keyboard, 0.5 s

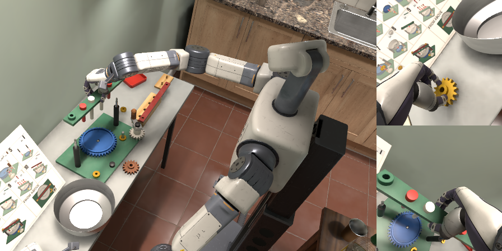R -184 920 923, -2 100 2, -90 -3 44, 35, tips 17 21 124, 24 72 125, 7 72 125, -10 43 56, -22 42 51. L -281 1192 401, 0 100 0, 70 0 -72, 13, tips 15 -28 124, 15 -67 125, 6 -44 65, -10 -41 59, -22 -41 53. Base. Camera 1227, 13 74 66, 99 -17 0

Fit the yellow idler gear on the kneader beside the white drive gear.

R> x15 L> d18 r88 w53 x13 thumb 0 -3 -2 index 1 3 -1 ring 0 -1 -1 little -1 -1 -1
